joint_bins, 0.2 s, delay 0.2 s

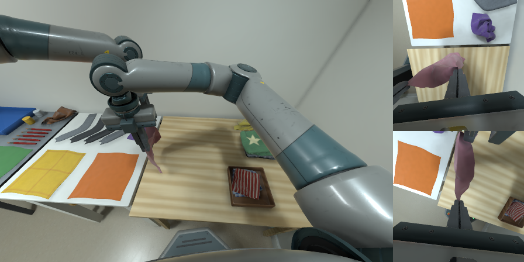R joints 91 -3 -77 104 94 -102 105, 433 142 277, 0 0 -100, 4 -100 0, 2. L joints 117 30 -116 101 -69 75 150, 603 149 277, 0 0 -100, 100 -5 0, 2. Torso joints 735. Base. Camera 136 -7 660, 68 -8 -73, -11 -99 0

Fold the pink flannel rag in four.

128 128 128 128 128 128 128 6 128 128 128 128 128 128 128 6 128 128 128 128
